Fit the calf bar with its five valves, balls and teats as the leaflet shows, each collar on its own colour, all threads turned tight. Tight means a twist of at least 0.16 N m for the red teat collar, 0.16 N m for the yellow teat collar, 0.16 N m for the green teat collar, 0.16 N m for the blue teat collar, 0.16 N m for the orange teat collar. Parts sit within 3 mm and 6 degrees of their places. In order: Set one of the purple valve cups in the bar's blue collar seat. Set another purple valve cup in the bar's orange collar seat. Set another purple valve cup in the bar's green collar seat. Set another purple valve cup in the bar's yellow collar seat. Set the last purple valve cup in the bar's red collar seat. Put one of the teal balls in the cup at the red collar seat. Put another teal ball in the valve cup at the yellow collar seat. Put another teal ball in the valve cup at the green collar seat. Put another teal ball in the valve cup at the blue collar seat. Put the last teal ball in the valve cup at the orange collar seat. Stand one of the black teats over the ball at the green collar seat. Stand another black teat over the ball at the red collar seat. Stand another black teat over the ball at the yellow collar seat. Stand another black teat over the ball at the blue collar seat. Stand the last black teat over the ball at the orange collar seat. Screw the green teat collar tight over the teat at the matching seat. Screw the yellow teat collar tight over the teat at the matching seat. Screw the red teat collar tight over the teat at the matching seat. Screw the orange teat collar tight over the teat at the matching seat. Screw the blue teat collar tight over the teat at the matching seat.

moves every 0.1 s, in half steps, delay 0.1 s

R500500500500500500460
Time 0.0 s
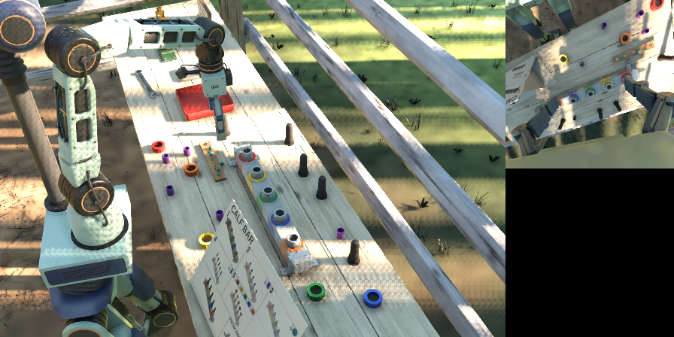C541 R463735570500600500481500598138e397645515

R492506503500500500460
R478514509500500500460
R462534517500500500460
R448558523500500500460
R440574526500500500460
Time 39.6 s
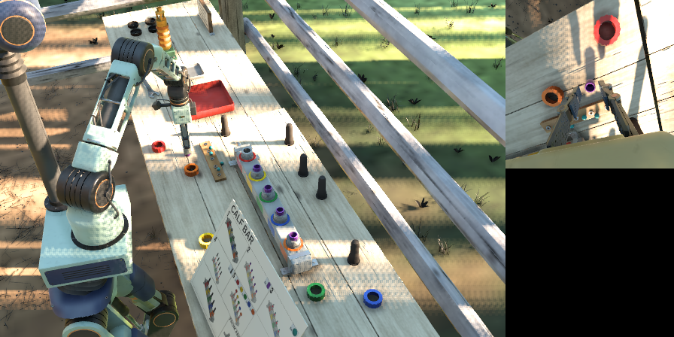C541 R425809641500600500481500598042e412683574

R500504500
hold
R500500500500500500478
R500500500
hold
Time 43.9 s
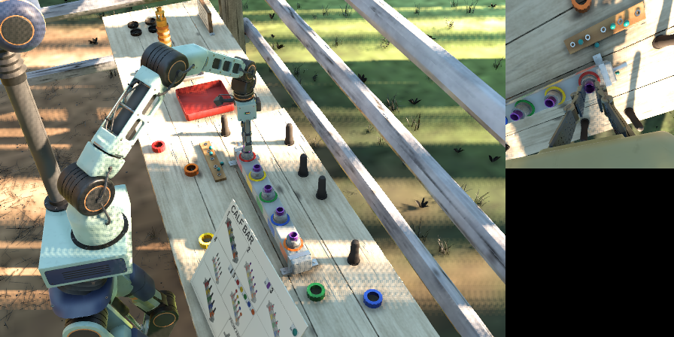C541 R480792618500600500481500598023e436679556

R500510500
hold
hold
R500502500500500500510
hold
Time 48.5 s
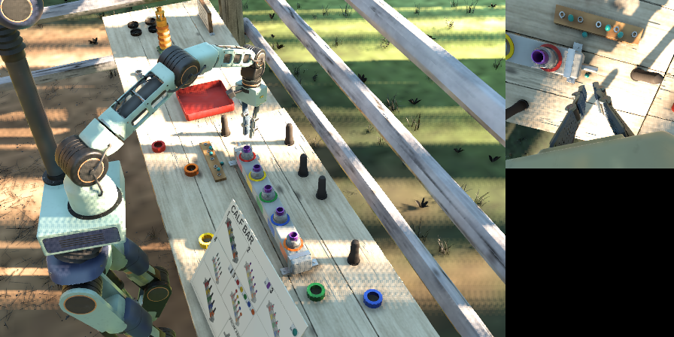C541 R482801646492599490424500565018e439700587

R500522500
R501512498
R501508498
hold
hold
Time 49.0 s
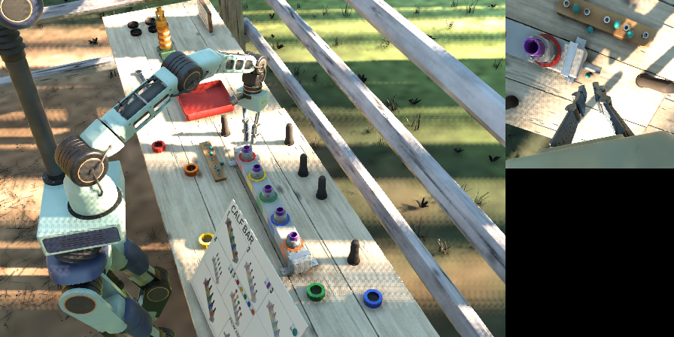C541 R482806646491599489419500559018e440704588

hold
R500510500
R497522496
R495528493
R494524490
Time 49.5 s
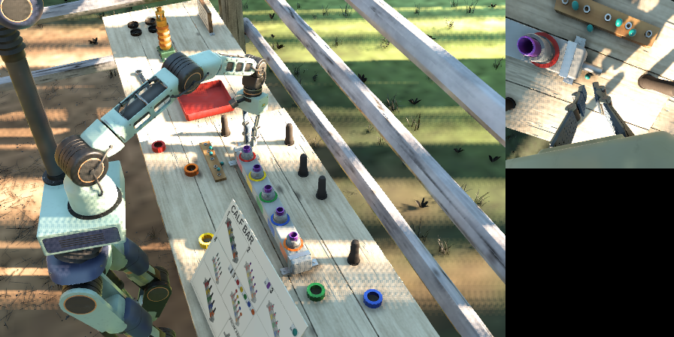C541 R482810645491599489419500559018e440705588

R494518490
R495512493
R495510493
R495510493
R496506496
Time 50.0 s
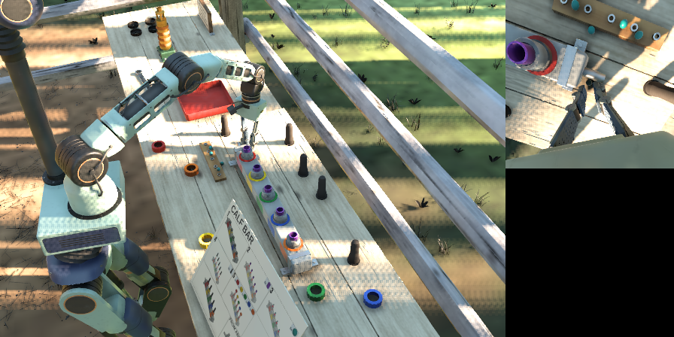C541 R480814643491599489419500559018e440705588

R497504496
hold
hold
hold
R498500499
R498502499
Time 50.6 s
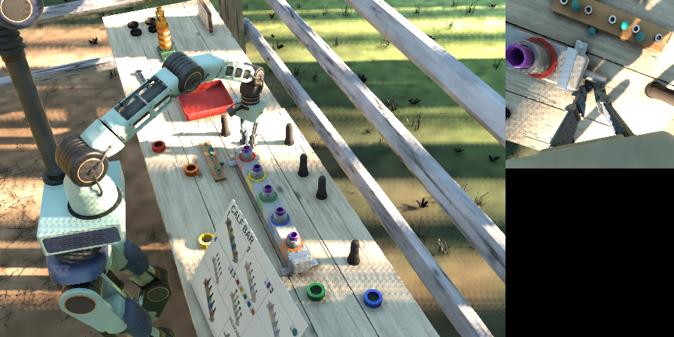C541 R480815642492599489419500559018e440704587

hold
hold
R499500497
hold
hold
R498500499498500499493
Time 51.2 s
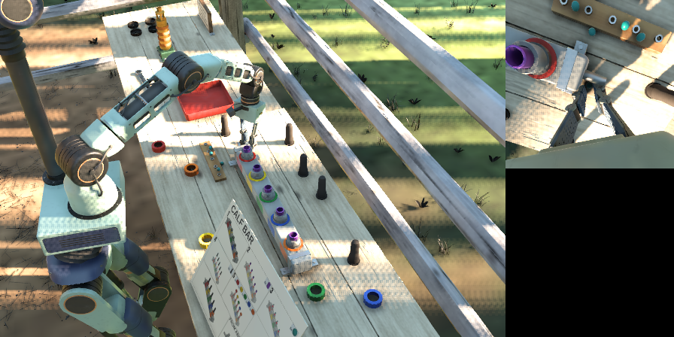C541 R480815642492599489419500559018e440704587

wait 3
R498500499
hold
hold
R506482510
R513462518502502501500
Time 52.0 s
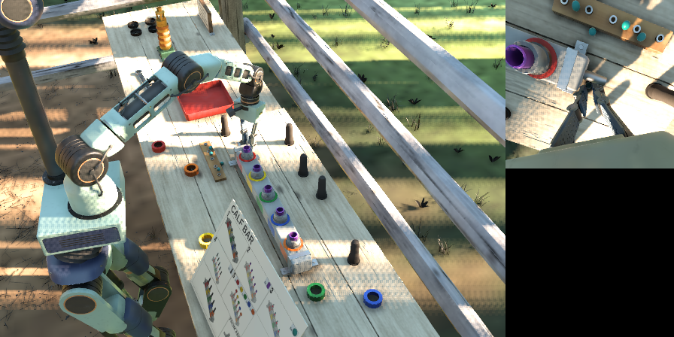C541 R480815642492599489419501559013e440704587

R512432517503502499500
R509410504504504497500
R505400482507506495500
R500408455508506493500
R498424429508508493500
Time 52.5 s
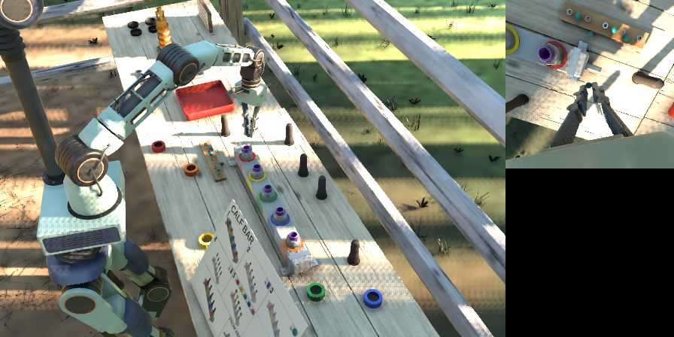C541 R482796644494600492421500561013e438694584

R497446413510508494500
R499470412507506495500
R498488425504504497500
R497504452
R499510475
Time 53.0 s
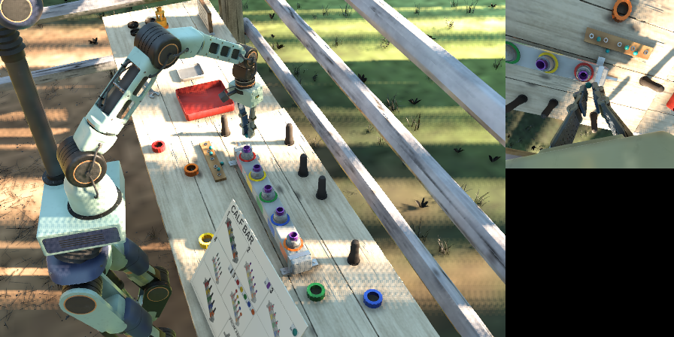C541 R481783621500600500425500566013e431670564

R501510494500500500500
R501506498
hold
hold
hold
R500512500
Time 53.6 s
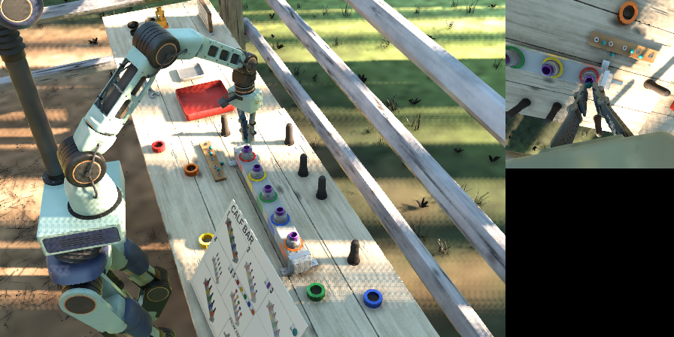C541 R481785620500600500425500566013e431670563

R500522500
R500524500
R500518500
R499512502
R499506502
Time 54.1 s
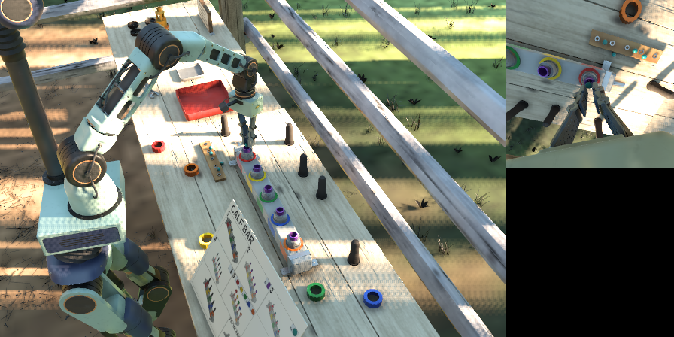C541 R481790620500600500425500566013e432672564

hold
hold
R500500500500500500509
hold
hold
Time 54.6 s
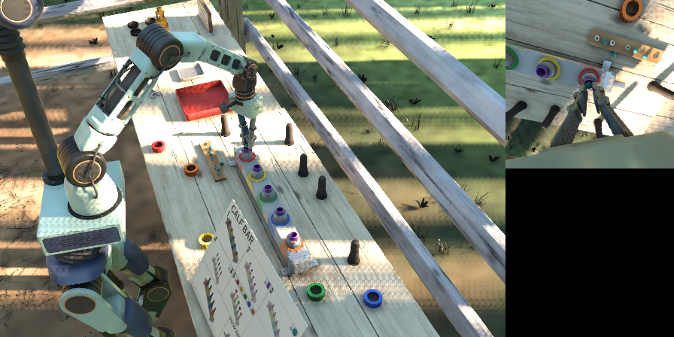C541 R481790620500600500425500566016e433672565

hold
R498498499
R490486502500506500500
R478474504500512500500
R453474512500520500500
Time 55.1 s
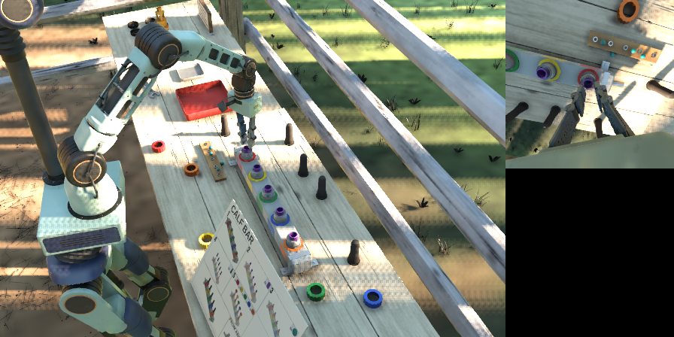C541 R479788620500600500428500569022e430670564

R434486520500530500500
R429510520499536502500
R438534516499536502500
R452556511500534500500
R467568508500532500500
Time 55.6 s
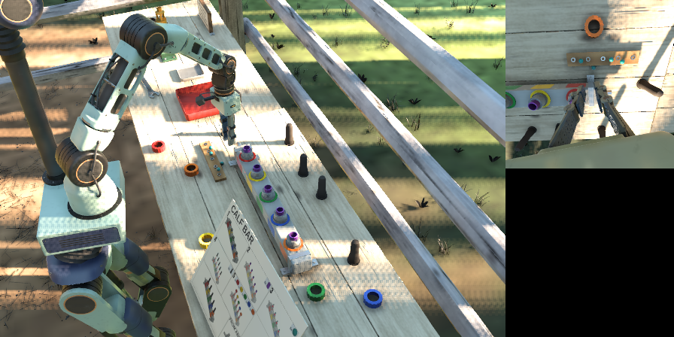C541 R464791625500600500450500586022e423666568

R481570506500528500500e513530531
R496562507500520500500e519532525
R500542504500510500500
R499524502
R500510500
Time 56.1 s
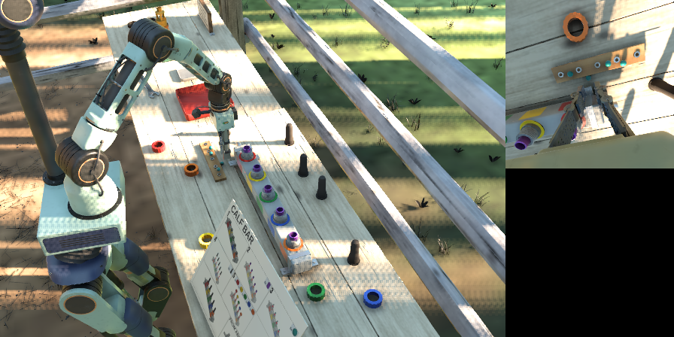C541 R460806626500600500467500594022e425673576

R500506500500500500500
hold
R500500500
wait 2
R498516499
R496528498
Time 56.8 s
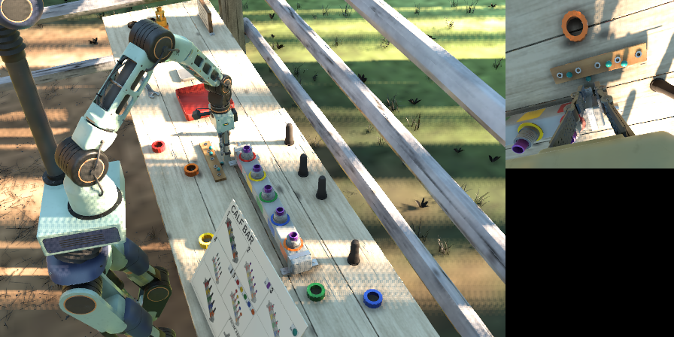C541 R460807626500600500467500594022e426674577

R494530499
R494522499
R494514499
R496510498
hold
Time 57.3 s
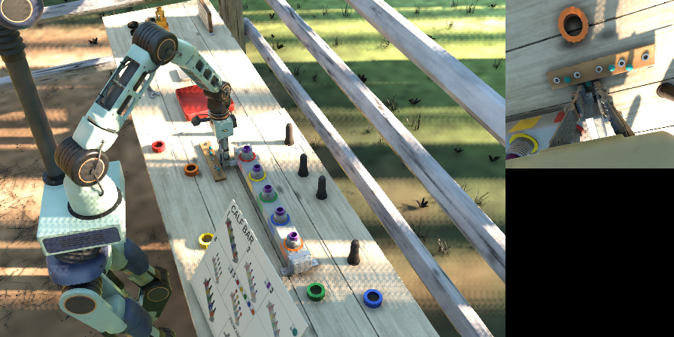C541 R459814626500600500467500594022e427677579

R498502499
R498500499500500500489
R500500500
hold
hold
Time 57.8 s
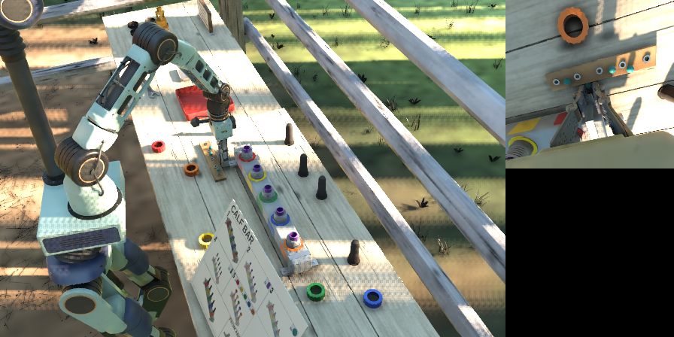C541 R459814626500600500467500594013e427677579

hold
hold
R504480502
R508458497
R509442473
R510438445
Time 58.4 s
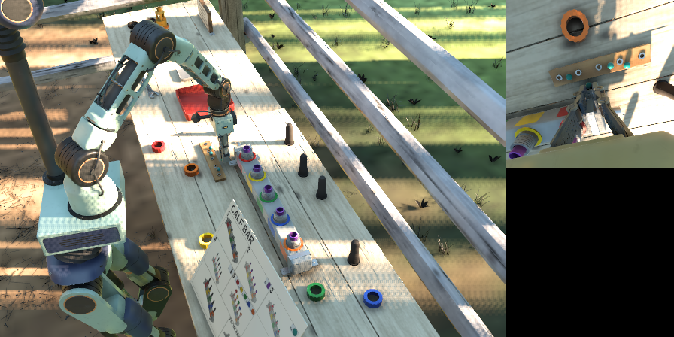C541 R460809625500600500467500594013e426675577

R522438426
R533444420
R549448421
R560450430
R571454439
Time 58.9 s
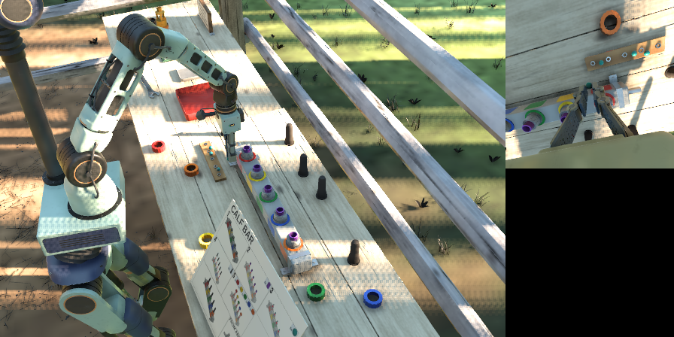C541 R469793605501600500467500594013e423663561

R579458450
R578470465
R570480477
R546494489
R524504496
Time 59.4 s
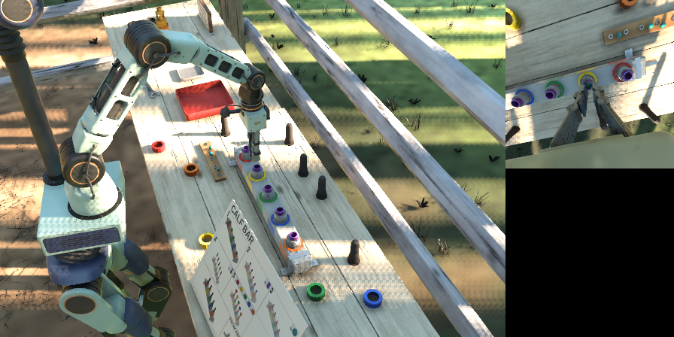C541 R488784594500600500467500594013e428663553

R509508500
R503506499
R500504500
hold
hold
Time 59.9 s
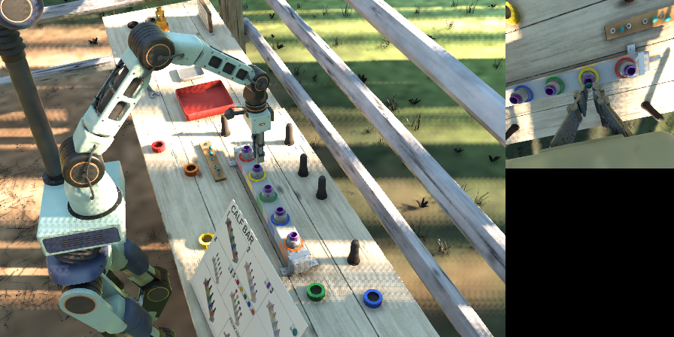C541 R490785594500600500467500594013e430665554

hold
R503510499
R503520499
R503522499
R501518498
R501512498
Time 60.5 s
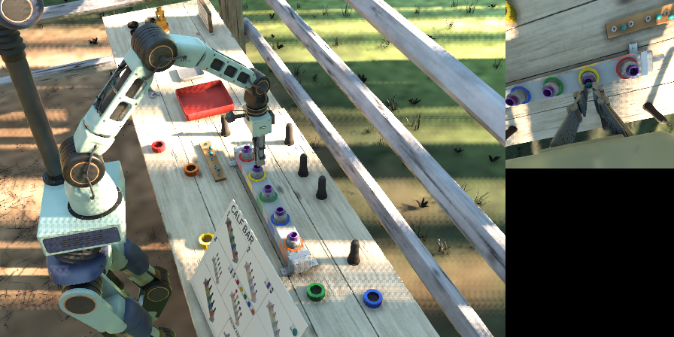C541 R490789594500600500467500594013e432667554

R500508500
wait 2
R500500500
hold
R500500500500500500509
hold
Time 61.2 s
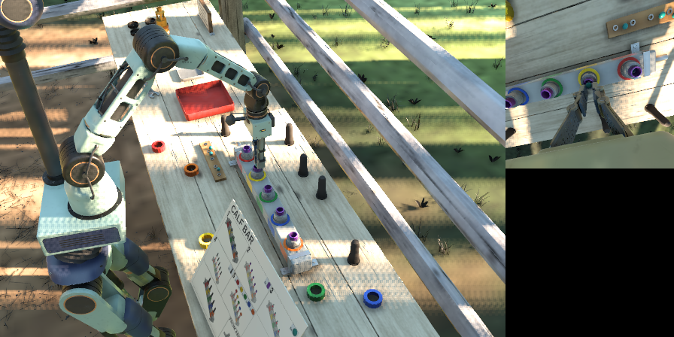C541 R490791594500600500467500594013e432667555

hold
hold
R499498502500498500506
R491486509500494500500
R480474521501488498500
